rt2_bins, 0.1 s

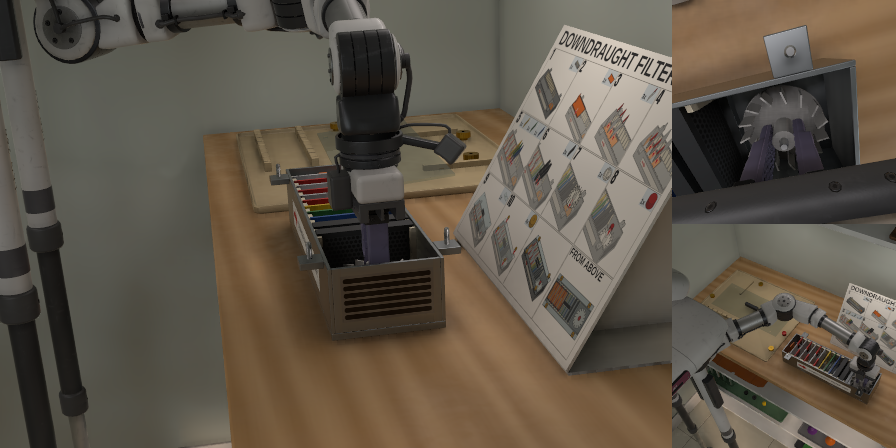R 567 -538 850, 0 0 -100, 0 -100 0, 21. Base. Camera 393 -1544 1232, 12 94 -30, 99 -15 -6

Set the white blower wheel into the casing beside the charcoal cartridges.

0 128 128 127 128 128 128 181 128 128 128
